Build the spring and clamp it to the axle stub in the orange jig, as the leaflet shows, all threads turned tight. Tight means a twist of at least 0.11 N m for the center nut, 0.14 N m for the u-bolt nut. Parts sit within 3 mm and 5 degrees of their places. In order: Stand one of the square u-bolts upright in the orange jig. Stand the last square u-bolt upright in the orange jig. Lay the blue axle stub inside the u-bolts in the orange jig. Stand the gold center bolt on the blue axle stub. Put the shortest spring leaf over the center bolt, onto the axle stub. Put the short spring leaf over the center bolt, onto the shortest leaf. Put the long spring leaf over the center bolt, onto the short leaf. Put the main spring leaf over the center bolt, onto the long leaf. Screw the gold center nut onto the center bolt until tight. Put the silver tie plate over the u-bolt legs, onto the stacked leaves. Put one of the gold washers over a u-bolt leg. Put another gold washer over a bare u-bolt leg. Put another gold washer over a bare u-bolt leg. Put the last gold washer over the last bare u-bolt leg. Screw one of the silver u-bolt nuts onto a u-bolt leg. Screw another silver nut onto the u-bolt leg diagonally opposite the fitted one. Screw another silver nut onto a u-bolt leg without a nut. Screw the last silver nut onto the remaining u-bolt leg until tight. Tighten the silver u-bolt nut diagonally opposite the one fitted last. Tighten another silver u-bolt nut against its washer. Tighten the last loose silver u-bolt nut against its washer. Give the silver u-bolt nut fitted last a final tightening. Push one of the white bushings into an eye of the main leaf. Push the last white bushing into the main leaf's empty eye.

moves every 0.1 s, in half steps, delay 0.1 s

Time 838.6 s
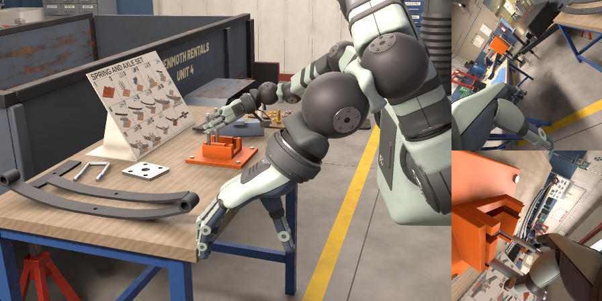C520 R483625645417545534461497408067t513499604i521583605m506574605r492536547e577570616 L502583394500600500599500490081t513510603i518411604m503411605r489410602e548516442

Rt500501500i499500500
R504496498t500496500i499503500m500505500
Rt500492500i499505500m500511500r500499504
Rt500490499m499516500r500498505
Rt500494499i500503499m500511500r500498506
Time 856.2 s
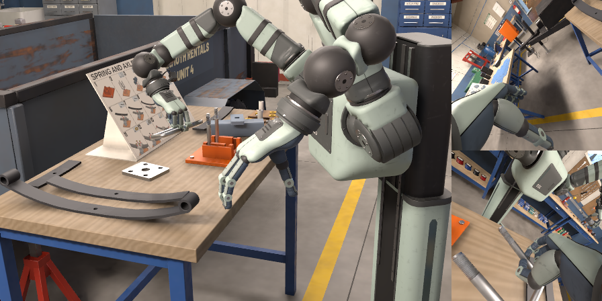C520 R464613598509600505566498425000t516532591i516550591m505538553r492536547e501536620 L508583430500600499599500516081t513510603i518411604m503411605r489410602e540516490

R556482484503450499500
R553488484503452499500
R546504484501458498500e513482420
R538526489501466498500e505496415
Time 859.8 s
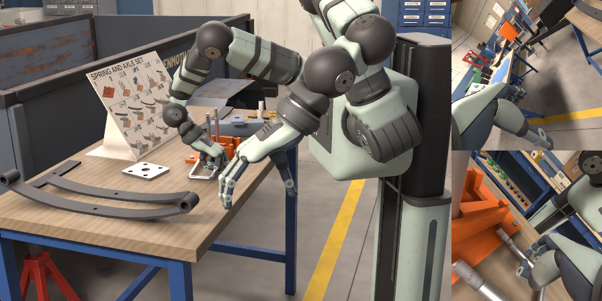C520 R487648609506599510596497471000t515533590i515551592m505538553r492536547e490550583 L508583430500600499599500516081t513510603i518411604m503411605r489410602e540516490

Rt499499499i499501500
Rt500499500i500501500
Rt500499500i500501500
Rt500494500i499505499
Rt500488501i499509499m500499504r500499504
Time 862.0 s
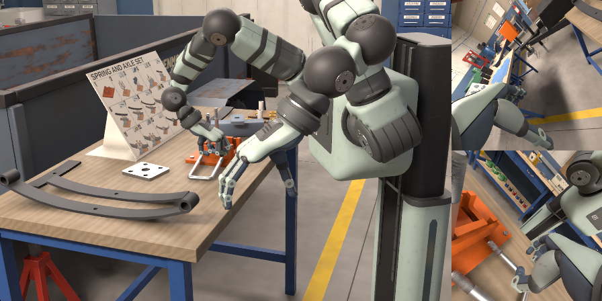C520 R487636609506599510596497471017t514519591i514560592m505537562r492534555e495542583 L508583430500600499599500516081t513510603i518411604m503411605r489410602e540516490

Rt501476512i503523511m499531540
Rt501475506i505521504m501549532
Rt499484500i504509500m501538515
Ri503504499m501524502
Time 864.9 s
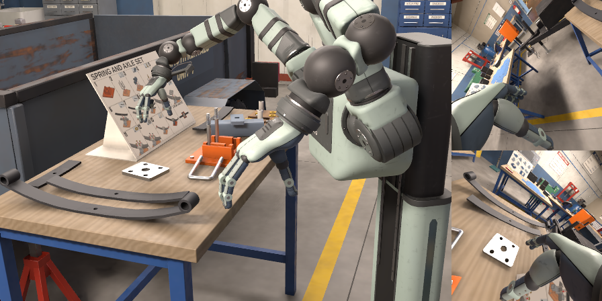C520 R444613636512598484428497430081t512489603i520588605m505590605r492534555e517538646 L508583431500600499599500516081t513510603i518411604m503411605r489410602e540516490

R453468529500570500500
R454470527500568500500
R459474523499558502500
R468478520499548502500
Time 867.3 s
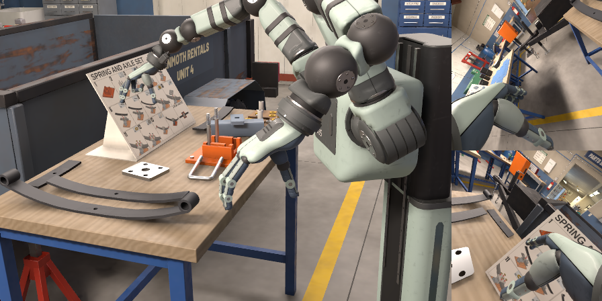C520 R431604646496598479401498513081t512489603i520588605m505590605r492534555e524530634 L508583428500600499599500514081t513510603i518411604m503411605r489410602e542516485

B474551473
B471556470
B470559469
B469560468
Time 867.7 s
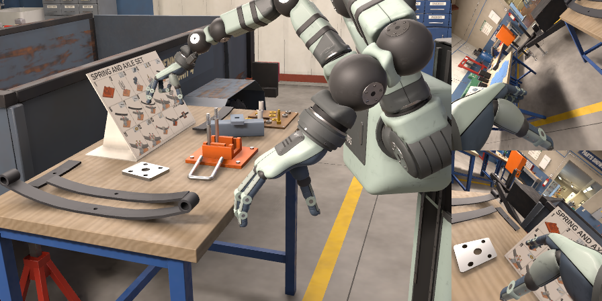C520 R453603637494598479402498520081t512489603i520588605m505590605r492534555e544531619 L514583414500600499600500506081t513510603i518411604m503411605r489410602e551516469

B470559469
B471556470
B474552472
B477545475
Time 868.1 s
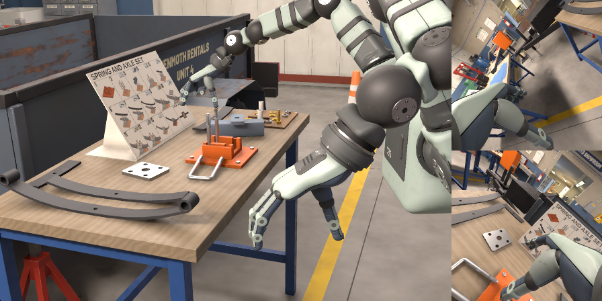C520 R479602625492598480404498529081t512489603i520588605m505590605r492534555e567531599 L518583397499600500600501497081t513510603i518411604m503411605r489410602e561516450

B480538480
B485529485
B490519490
B495508495
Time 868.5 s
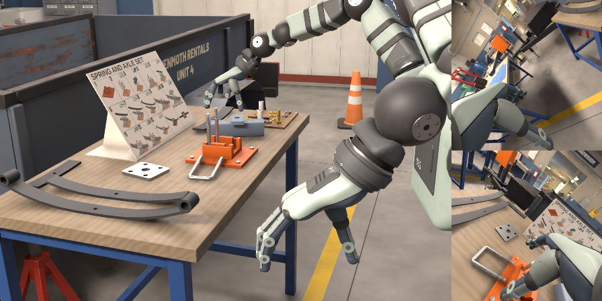C520 R493603617491598481406498535081t512489603i520588605m505590605r492534555e581531585 L520583387500600500600500491081t513510603i518411604m503411605r489410602e565516436

hold
hold
hold
hold
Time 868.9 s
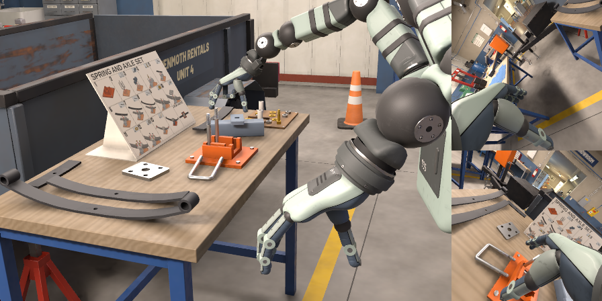C520 R497603616491598481407498536081t512489603i520588605m505590605r492534555e583531583 L520583386500600499599500490081t513510603i518411604m503411605r489410602e566516434

hold
hold
hold
hold
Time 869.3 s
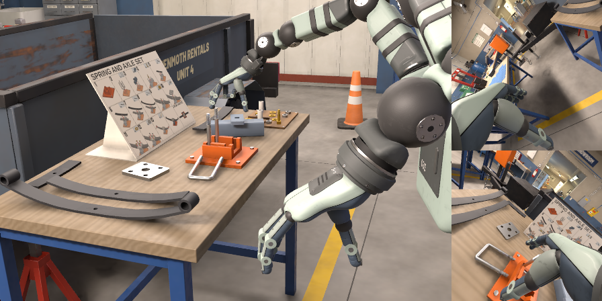C520 R497603616490598481407498536081t512489603i520588605m505590605r492534555e583531583 L520583385499600500599500490081t513510603i518411604m503411605r489410602e566516434

hold
hold
hold
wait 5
R494514498500498500500
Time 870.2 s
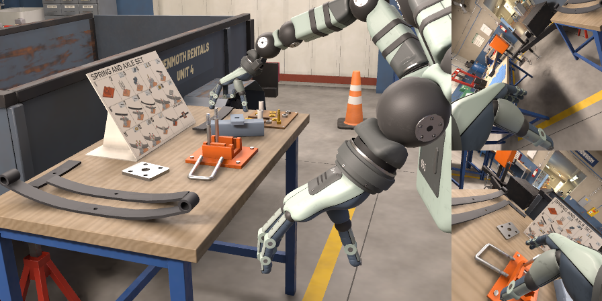C520 R497603616491598481407498536081t512489603i520588605m505590605r492534555e583531583 L520583385500600500599500490081t513510603i518411604m503411605r489410602e566516434

R487536499500496500500
R474562500500494500500
R464580501500492500500
R458594502500492500500
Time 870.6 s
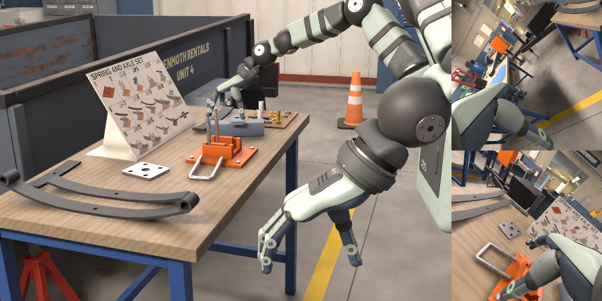C520 R495608616491598480406498534081t512489603i520588605m505590605r492534555e579535585 L520583385499600500599500490081t513510603i518411604m503411605r489410602e566516434

R460596500500490500500
R465586499500492500500
R472570499502494501500
R482548498501496503500
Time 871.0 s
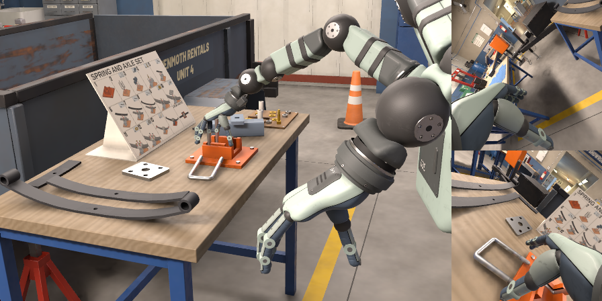C520 R485630616493598479404499528081t512489603i520588605m505590605r492534555e568551588 L520583385500600499599500490081t513510603i518411604m503411605r489410602e566516434

R492528497
R499512497
R501504498
hold
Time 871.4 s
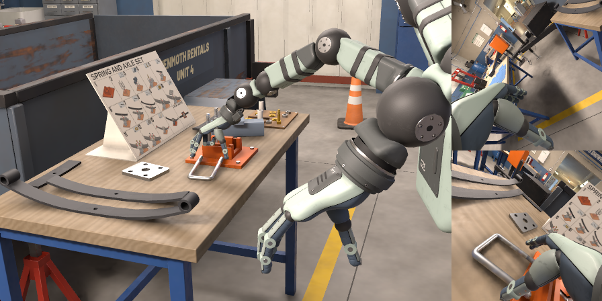C520 R482638616493598479403498526081t512489603i520588605m505590605r492534555e564557589 L520583385500600499599500490081t513510603i518411604m503411605r489410602e566516434

hold
hold
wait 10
R503512499
R503526499501500498500
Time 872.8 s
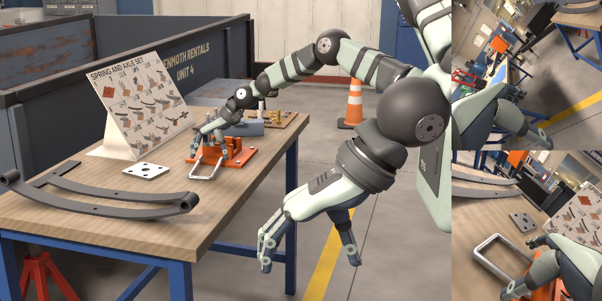C520 R482638616493598479403498526081t512489603i520588605m505590605r492534555e564558589 L520583385500600500599500490081t513510603i518411604m503411605r489410602e566516434

R503532499
R501526498
R501522498
R504516498
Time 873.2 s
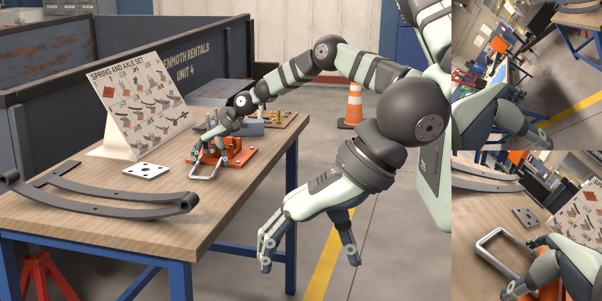C520 R482644616494598480403499526081t512489603i520588605m505590605r492534555e563562590 L520583385500600500599500490081t513510603i518411604m503411605r489410602e566516434

R504508498
hold
hold
hold
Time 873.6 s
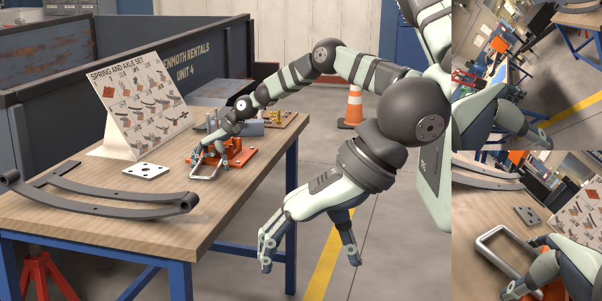C520 R482646616493598480403499526081t512489603i520589604m505590605r492534555e562563590 L520583385500600500599500490081t513510603i518411604m503411605r489410602e566516434

R501500498t500507501i500499500m500498500
Rt500510501m500494500
Rt500510501
Rt500508501m500494501
Rt500502500i500503499m500494500
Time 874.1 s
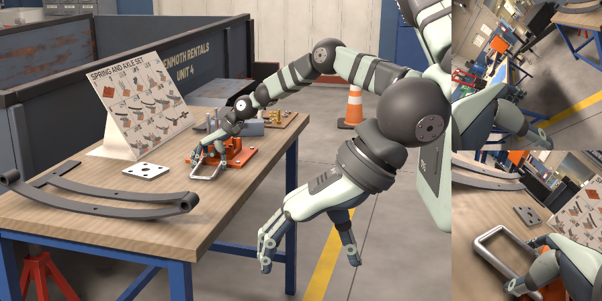C520 R482646616493598480403498526076t512497604i520586605m505586605r492534555e562563590 L520583385500600500599500490081t513510603i518411604m503411605r489410602e566516434

Rm500494500
hold
Rm500494501
Rm500494501
Rm500494501
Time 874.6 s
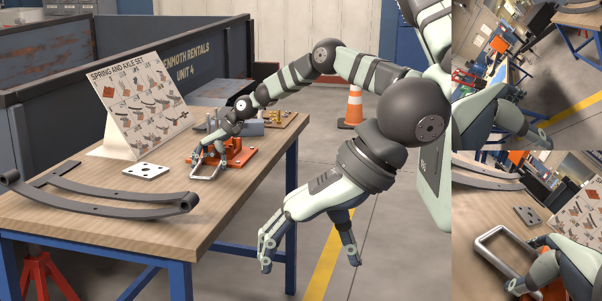C520 R482646616493598480403498526074t512498604i520588605m505582605r492534555e562563590 L520583385500600500599500490081t513510603i518411604m503411605r489410602e566516434

Rt500500501
Rt500514501i500494502m500494500
Rt501529499i500487503m499488500r500500498
Rt503542493i499481503m499481498
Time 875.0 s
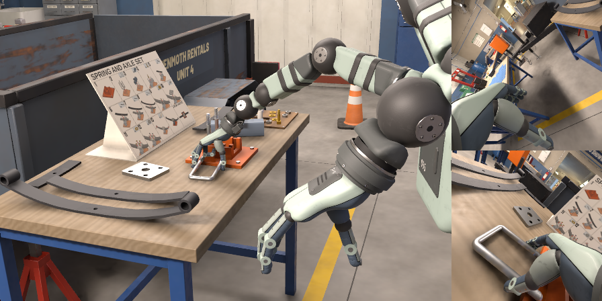C520 R482646616493598480403498526071t512500605i520586605m506580605r492534555e562563590 L520583385500600500599500490081t513510603i518411604m503411605r489410602e566516434

Rt502539494r500500497
R501494498507500497500t503537493i499480503m500480497
R500486496515500495500r500500498
R500478493519500496500i498479503r500500498
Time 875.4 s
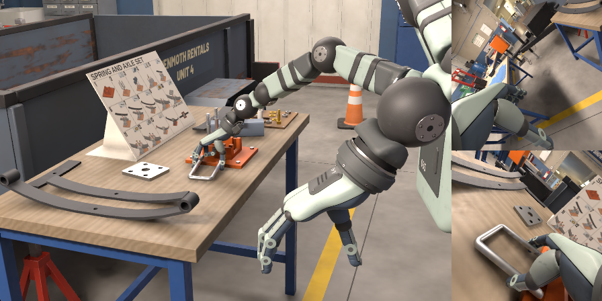C520 R482646616495598483403499526066t513504605i520586605m505579605r492534552e562562589 L520583385500600499599500490081t513510603i518411604m503411605r489410602e566516434

R499472490522500495500
R499474490522500495500r500500498
R499476490522500495500
R499478490520500494500m500481498r500500498
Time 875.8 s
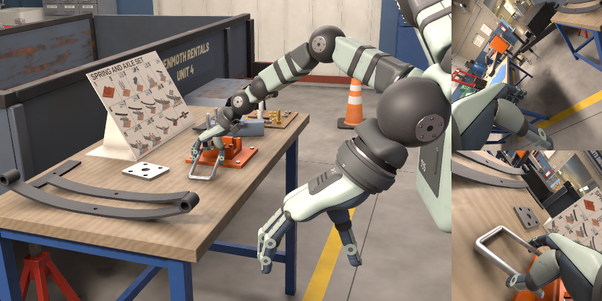C520 R482642615498600498403499525066t513504604i520586605m505579605r492534550e559555583 L520583385500600500599500490081t513510603i518411604m503411605r489410602e566516434

R498478489518500495500
R499480490518500495500
R499480487519500496500t502536494r500501499
R500480486522500495500
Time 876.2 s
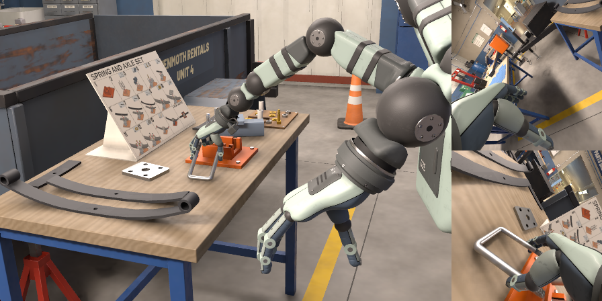C520 R482638614502599512403499525065t513504604i520586605m505578605r492534549e557549576 L520583385500600499599500490081t513510603i518411604m503411605r489410602e566516434

R498482484522500495500
R498484484519500496500
R498484484518498495500i498479503r500501499
R498484484518498495500
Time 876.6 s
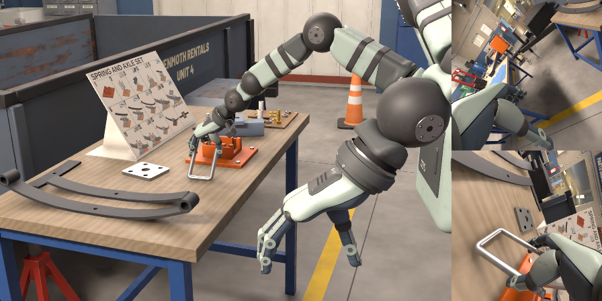C520 R481635611506596527403499525065t512504604i520586605m505577605r492535548e554545568 L520583385500600500599500490081t513510603i518411604m503411605r489410602e566516434

R498484484519500496500
R497486482519500496500
R497486482522500495500
R497488482520500494500
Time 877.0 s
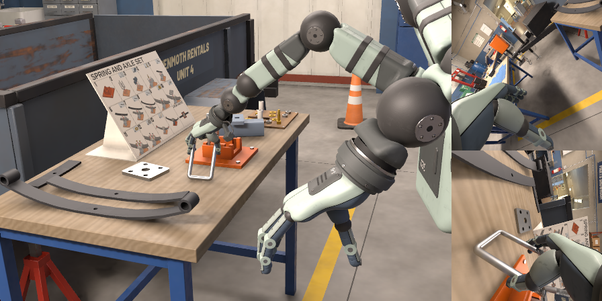C520 R480632609509591540403499524064t512504604i520586605m505576605r492536547e551543559 L520583385500600500599500490081t513510603i518411604m503411605r489410602e566516434

R497488482519500496500
R497490482519500496500
R497490482519500496500
R497492482520500494500
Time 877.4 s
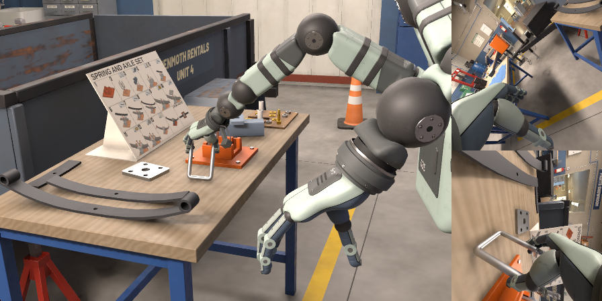C520 R480630606512584554403499524064t512504604i520586605m505576605r492536547e548544550 L520583385500600500599500490081t513510603i518411604m503411605r489410602e566516434

R497492479523500494500
R497492479523500494500m501486499r500501500
R497494482522500495500
R497496482525500495500
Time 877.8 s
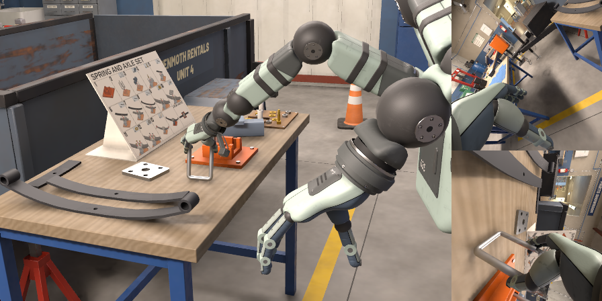C520 R479629602516574565403500523064t513504604i520586605m505576605r492536547e545547540 L520583385500600500599500490081t513510603i518411604m503411605r489410602e566516434

R496498481528500494500
R497500482523500494500
R499500487517500496500
R502498494
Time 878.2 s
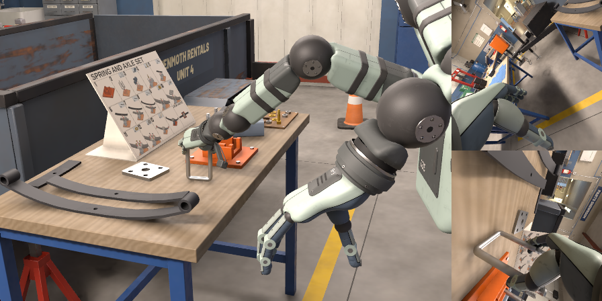C520 R478628599519561577403500523064t512504604i521586605m505576605r492537547e542553531 L520583385500600500599500490081t513510603i518411604m503411605r489410602e566516434

R503498499503500499500
hold
hold
hold
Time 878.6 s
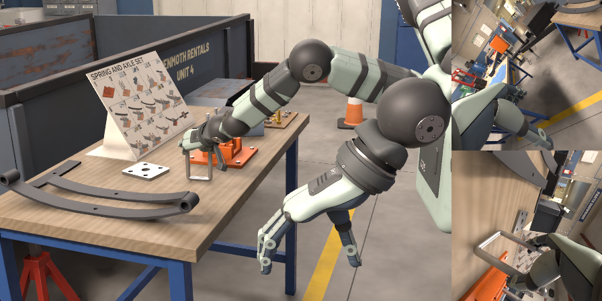C520 R478628599519557580403500523064t512504604i521586605m505576605r492537547e541554529 L520583385500600500599500490081t513510603i518411604m503411605r489410602e566516434

hold
hold
Ri496478503
hold
R502498501
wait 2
R503498502
hold
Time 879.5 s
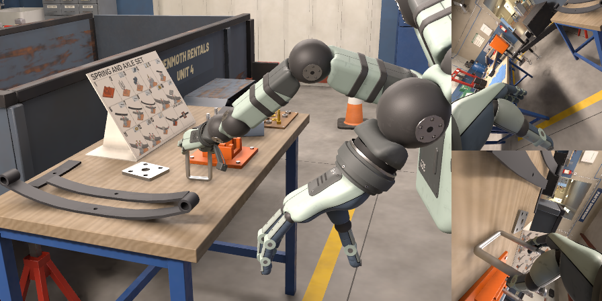C520 R478628599519557580403500523064t512504604i520586605m505576605r492537547e541555529 L520583385500600500599500490081t513510603i518411604m503411605r489410602e566516434

hold
R505488503500494500500
R507478507500486500500
R512470515499474497500
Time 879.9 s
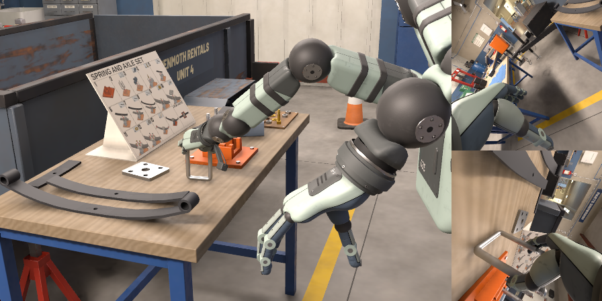C520 R478628599519557580403500523064t512504604i520586605m505576605r492537547e542554530 L520583385500600500599500490081t513510603i518411604m503411605r489410602e566516434

R519470522499464494500
R523470527502456494500
R522474528502450494500
R522476528502448494500
